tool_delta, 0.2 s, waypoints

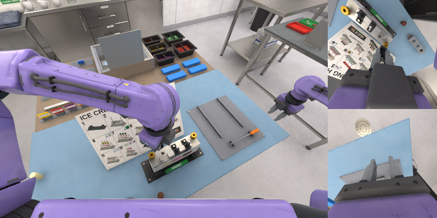R 577 602 385, 0 100 0, 29 0 -96, 36. L -17 421 162, -1 100 1, -54 0 -84, 15. Base. Head 0 55. Camera 693, 0 82 58, 100 0 0

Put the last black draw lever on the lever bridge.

R500500500 L522498548500500516486 B500500500 E500499
